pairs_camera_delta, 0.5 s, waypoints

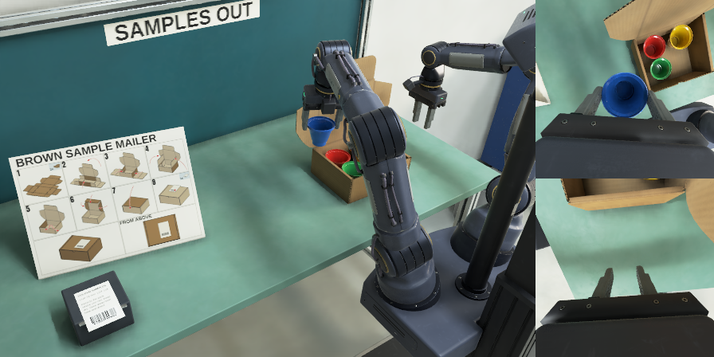R 493 -183 1596, -1 81 59, -52 -51 69, 40. L 142 -145 1333, -5 63 77, 99 -5 11, 77. Base. Camera 923, 2 -81 -59

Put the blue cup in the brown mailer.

R: position x=+0 y=+0 z=+0 | L: position x=+168 y=-6 z=+117 rotation rx=+0.1 ry=+0.2 rz=-0.2 grip=-5 | base forward=+0 left=+0 turn_left=+0.0
